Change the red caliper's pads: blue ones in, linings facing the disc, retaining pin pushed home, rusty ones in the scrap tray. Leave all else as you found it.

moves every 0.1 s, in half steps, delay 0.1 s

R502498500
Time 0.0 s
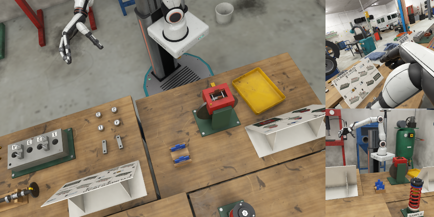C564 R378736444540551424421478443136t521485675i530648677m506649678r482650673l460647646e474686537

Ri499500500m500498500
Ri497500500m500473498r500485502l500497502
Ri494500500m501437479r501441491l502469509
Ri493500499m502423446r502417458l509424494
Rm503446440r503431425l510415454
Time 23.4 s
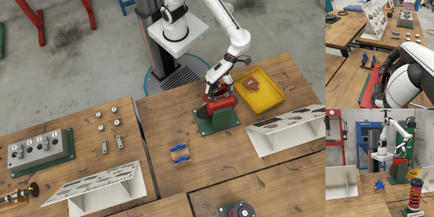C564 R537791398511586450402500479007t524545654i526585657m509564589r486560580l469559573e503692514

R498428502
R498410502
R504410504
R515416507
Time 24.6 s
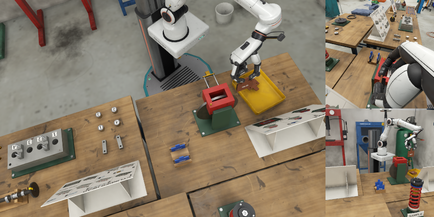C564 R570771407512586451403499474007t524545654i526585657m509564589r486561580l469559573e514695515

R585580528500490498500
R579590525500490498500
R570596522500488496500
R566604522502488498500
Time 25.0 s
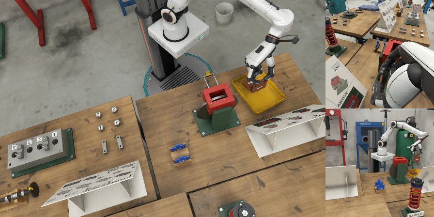C564 R592791414515586452405499468007t524545654i526585657m509564589r486561580l469559573e530705511

R562608520502488498500
R560606519500486498500
R554602519500486498500
R548596516502488498500
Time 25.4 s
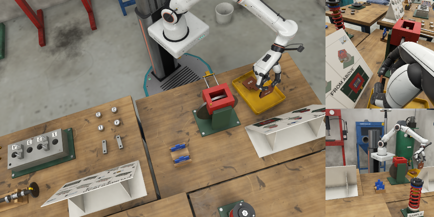C564 R606815418519586453409499460008t524545654i526585657m509564589r486561580l469559573e543716509

R535578511502490496500
R521552506500492496500
R508528503500494498500
R500508502
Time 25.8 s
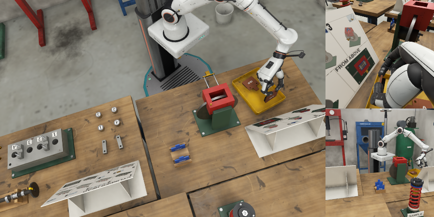C564 R614831420523586454411499454008t524545654i526585657m509564589r486561580l469559573e548723508

R496498500
hold
hold
hold
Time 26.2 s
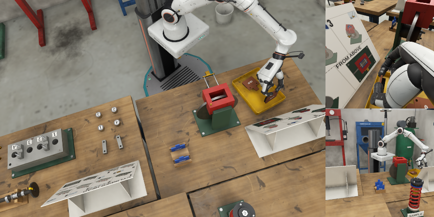C564 R614831420523586455411500454007t524545654i526585657m509564589r486561580l469559573e548723508

Rt503514495
R496498498
hold
hold
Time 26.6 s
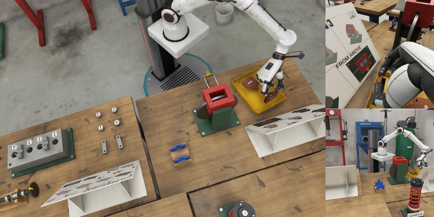C564 R614832420524586455411500454007t525545654i526585657m509564589r486561580l469559573e548723507

hold
R498510500
R498528500
R496546500
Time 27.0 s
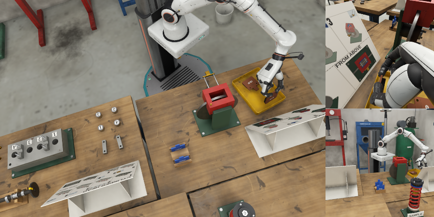C564 R614835420523586455411500454007t525545655i526585657m509564589r486561580l469559573e549724507

R496550504
R489536515502500500500
R482520528506500501500
R476508542508500503500
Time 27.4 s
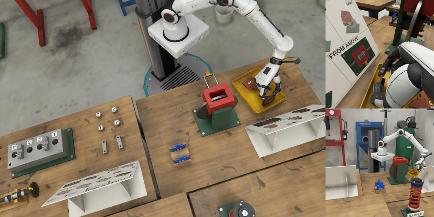C564 R613844422523587455411500454007t525545655i526585657m509564589r486561580l469559573e551728506

R471508553509498505500
R469518555511500505500
R471530551511500505500
R474540545511500505500
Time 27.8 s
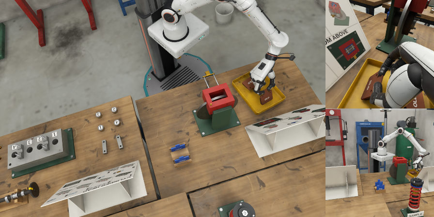C564 R606847435520590461412500453007t526545654i526584656m509564589r486561580l469559573e549723510

R479550536511500505500
R486552521511500505500
R489552513511500505500
R494538505508500503500
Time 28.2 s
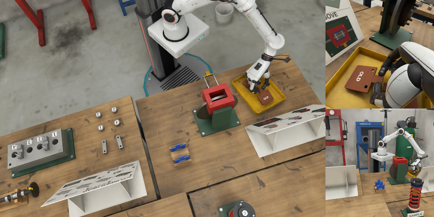C564 R603857440517593467412500453007t526545654i526584656m509564589r486561580l469559573e551725510

R498524498
R498512498
R498502500502500500500t502515494i502485492
R498498500
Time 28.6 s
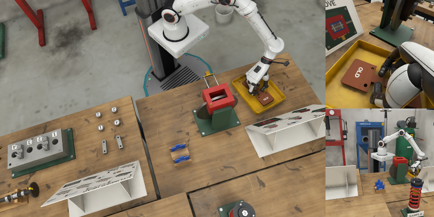C564 R603862441516594469412500453007t526546655i526584656m509564589r486561580l469559573e553729509

hold
Rt501511496i502489495
Rt501504499i501496499
R498496500t500499500i500501500
hold
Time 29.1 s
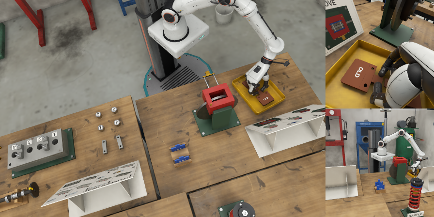C564 R603862441516594470412500453007t526545655i526584656m509564589r486561580l469559573e553729509

R498496500t500498500i500502500
R498496500t500497500i500502500
R498492500t500494501i499507500m500499502r500499502l500499502
R498484500t498490500i498512500m500499508r500500505l500498505
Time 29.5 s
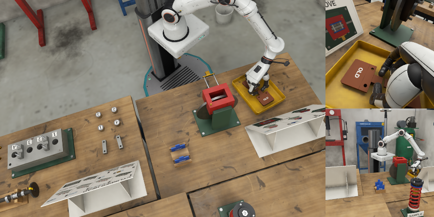C564 R603862441516594470412500453010t526543655i525586656m509564589r486561580l469559573e553729509

R496472500t498490501i498512500m500497510r500499506l500498504
R496444498t498494500i499508500m500498510r500499504l501498507
R491418495m499500508r500496506l501499506
R485392491t500500499r500498506l501499506
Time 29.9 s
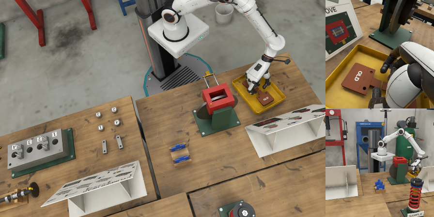C564 R603855441516594470412500453026t524532656i523599656m509561600r486560586l469557578e551725510

R477380486500502502500m500501503r500498505l501500503
R464374477500504500500r500500503l501500502
R453382470498504500500m500500501r500500502
R443386465498504500500r500500502
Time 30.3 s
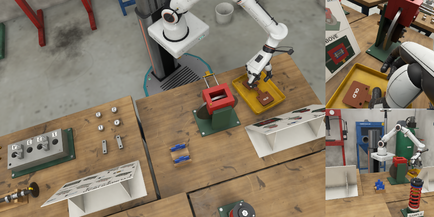C564 R598830437517594470411501454027t524532655i523600656m509562605r486557592l470556584e539710513

R434390462498506500500
R424398459496506500500
R416404456496506500500
R408412456496508500500
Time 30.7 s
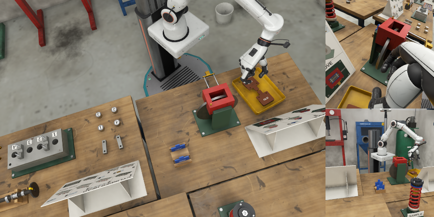C564 R585806429517593468410501457027t524532655i523600656m509562605r486557594l470556585e523699516

R401418453496508500500
R395432453496506500500
R387440452496506500500
R381450449494508501500
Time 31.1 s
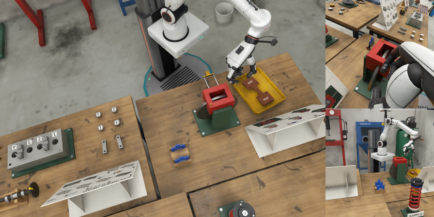C564 R564789419516592465408501460027t524532655i523600656m509562605r486557594l470556585e508691520

R379462447494508501500
R379480447494506501500
R381492447494506501500
R378508443494508503500
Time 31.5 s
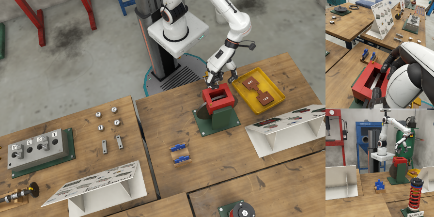C564 R535781407516591462407502464027t524532655i523600656m509562605r486557594l470556585e494687525

R382522443494508503500
R388538440494508501500
R394548439494508501500
R400560437492508501500
